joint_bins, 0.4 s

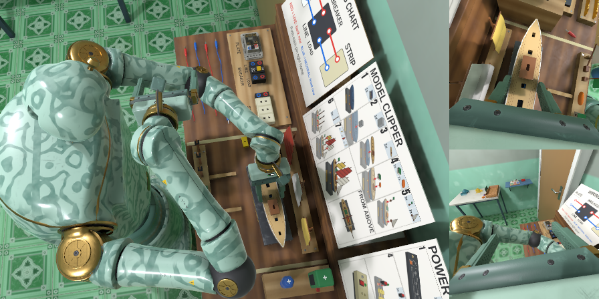R joints 104 20 -52 130 -116 71 11, 288 96 492, 11 91 -40, 99 -7 12, 110. L joints 67 4 -63 76 -141 91 -54, 515 -99 107, 3 -49 -87, -100 -5 0, 55. Torso joints 310. Base. Camera 372 -375 1225, 2 37 -93, 99 -14 -3

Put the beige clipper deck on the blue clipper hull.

128 128 128 128 128 128 127 255 124 128 128 126 127 123 128 104 128 128 128 128
